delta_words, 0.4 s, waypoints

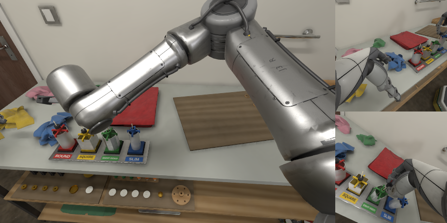R -217 371 396, -6 100 4, 4 -3 100, 10, tips 16 36 134, 26 63 136, 7 63 135, -12 47 60. L -621 391 354, 48 87 -15, -30 0 -96, 104, tips 9 10 133, 25 -112 135, 7 -113 135, -11 -113 131. Base. Head -15 40. Camera 537, 0 64 77, 100 0 0

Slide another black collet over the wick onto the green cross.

R down 10 away 1 close 10t499510497i498493497m499497498r500500500 L right 0 B500500500
